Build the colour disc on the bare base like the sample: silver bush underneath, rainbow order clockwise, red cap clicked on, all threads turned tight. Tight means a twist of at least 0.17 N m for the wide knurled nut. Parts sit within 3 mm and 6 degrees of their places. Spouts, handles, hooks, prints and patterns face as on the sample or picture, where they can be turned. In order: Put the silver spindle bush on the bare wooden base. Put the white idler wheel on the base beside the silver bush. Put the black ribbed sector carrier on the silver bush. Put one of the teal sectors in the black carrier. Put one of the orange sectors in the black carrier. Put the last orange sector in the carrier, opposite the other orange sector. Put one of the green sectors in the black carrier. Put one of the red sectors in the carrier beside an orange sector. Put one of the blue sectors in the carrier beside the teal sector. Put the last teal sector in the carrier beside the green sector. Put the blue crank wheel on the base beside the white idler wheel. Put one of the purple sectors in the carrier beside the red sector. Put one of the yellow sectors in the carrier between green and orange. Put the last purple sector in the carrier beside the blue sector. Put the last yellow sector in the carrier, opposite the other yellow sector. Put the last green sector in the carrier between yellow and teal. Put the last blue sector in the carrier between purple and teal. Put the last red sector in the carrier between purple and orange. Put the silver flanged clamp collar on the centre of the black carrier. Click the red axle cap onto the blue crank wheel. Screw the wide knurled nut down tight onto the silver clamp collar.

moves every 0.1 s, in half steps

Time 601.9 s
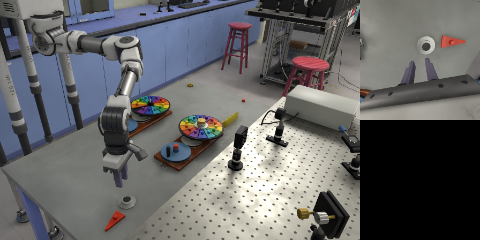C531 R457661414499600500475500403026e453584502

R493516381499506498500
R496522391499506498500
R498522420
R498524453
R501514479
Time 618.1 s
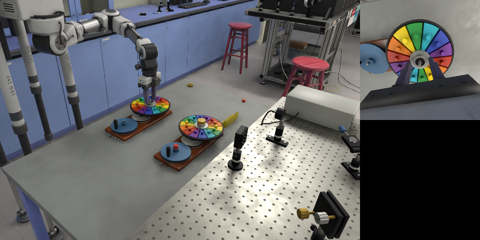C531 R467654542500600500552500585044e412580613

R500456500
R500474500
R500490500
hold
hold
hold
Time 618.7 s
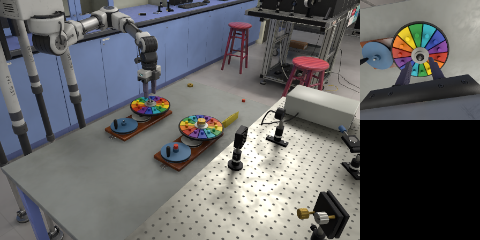C531 R467648542500600500552500585044e411577614

B500502500
B501506500
B502511500
B503515500
B504519500
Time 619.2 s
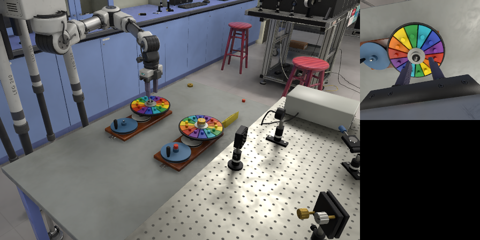C531 R469648546500600500552500585044e414577617

B505523500
B505527500
B506531500
B507534500
B507536500
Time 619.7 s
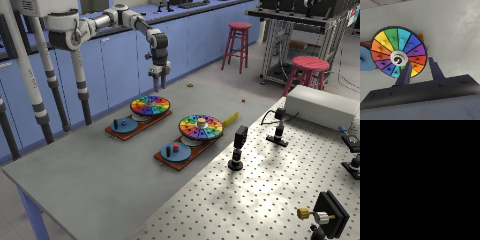C531 R478648558500600500552500585044e423577629

B507538500
B508541500
B509543500
B509544500
B509544499
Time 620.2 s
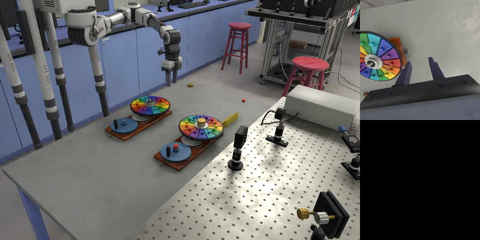C531 R492648576500600500552500585044e437577647

B508544499
B508544500
B508544500
B509543500
B508542500
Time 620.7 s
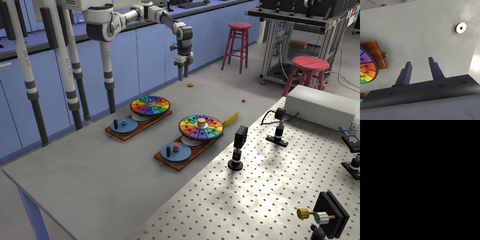C531 R505648593500600500553500585044e451577666

B508540500
B507537500
B507534500
B506531500
B506528500
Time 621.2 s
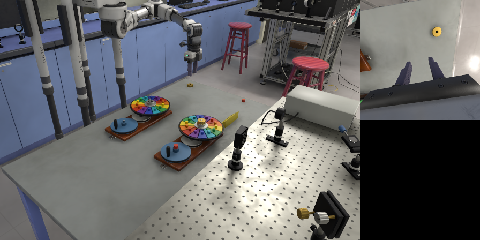C531 R518648610500600500553500585044e463577682

B505525500
B504521500
B503516500
B502512500
B501508500
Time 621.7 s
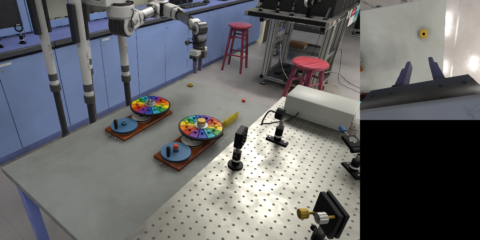C531 R525648619500600500553500585044e469577690

hold
hold
hold
R517504489500498500489
R540512479500494500500
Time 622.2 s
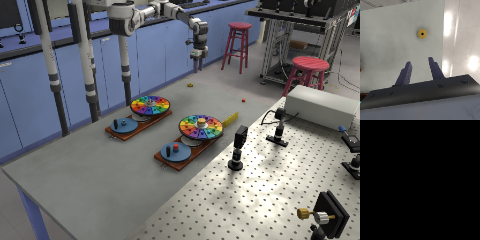C531 R526648619500600500552500585044e471578690

R566520464500492500500
R587526452500488500500e578520447
R599528445500486500500e585520433
R604530441499486498500e585522423
R605532440500486497500e578526421
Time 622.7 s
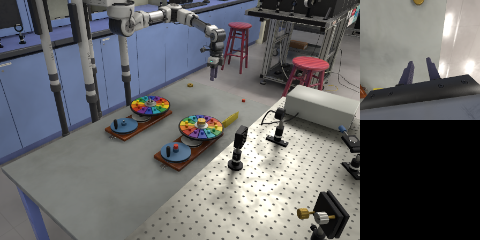C531 R549654606499600499543501590033e491583675

R605530440500486497500e573522415
R605530440499486498500
R607530441499486498500
R602530442500488497500e554526397
R593532447500488497500e545522396
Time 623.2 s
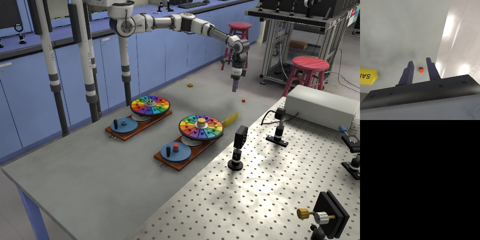C531 R574662593499600499532501595033e508591650

R567532462500492497500
R538532480
R517520492499498498500
R506506498
hold
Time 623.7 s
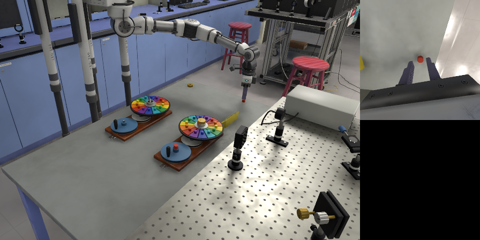C531 R586669586500600499527501596033e513595637

hold
hold
hold
R501500502
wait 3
R500488500
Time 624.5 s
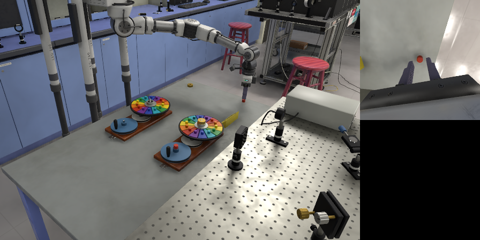C531 R586669586500600499527501596033e513595638

R500480500
R500500500
R499528498
R499536498
R500526500
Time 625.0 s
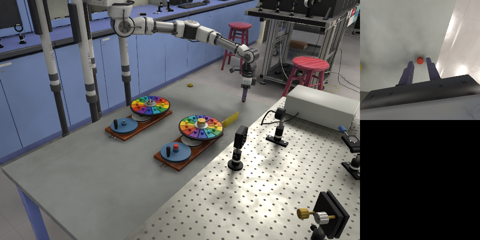C531 R586672586500600499527501596033e513597637

R500516500
R500510500
R500508500
R500508500
hold
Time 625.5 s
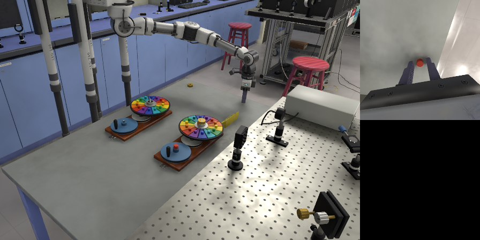C531 R586674586500600499527501596033e513598637

hold
R500500500502500499478
hold
hold
hold
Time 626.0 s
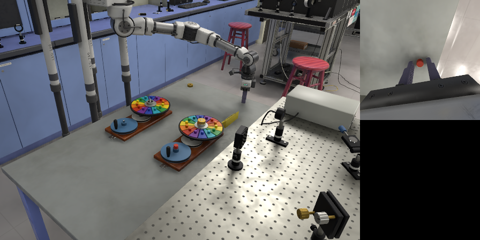C531 R586674586501600499527500596028e513598637

hold
hold
hold
hold
hold
R500500500500500500490
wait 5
R495482497
R484464492
